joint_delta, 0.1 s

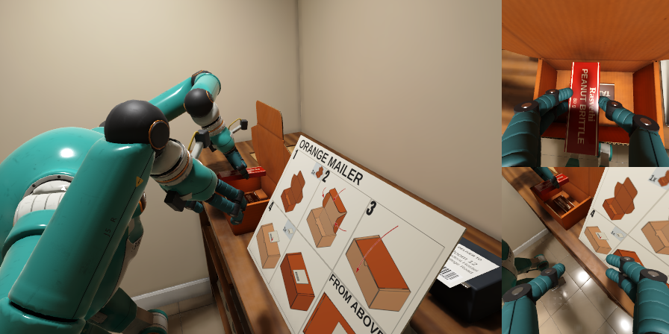R joints 23 84 54 126 122 -94 84, 357 -297 1055, 33 52 -79, 84 -54 -1, 60, tips 0 -39 146, 12 38 146, -12 38 146. L joints 133 53 -75 123 -91 99 15, 449 65 973, 41 13 -90, 13 -99 -8, 38, tips 0 27 145, 12 -26 146, -12 -30 147. Torso joints 367. Base. Camera 356 -812 1333, 12 92 -37, 98 -17 -8

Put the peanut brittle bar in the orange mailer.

R500500501500500500500501t500500500i500500500m500500500 L454468467501431474526485t500484495i500511497m500515496 B500500500
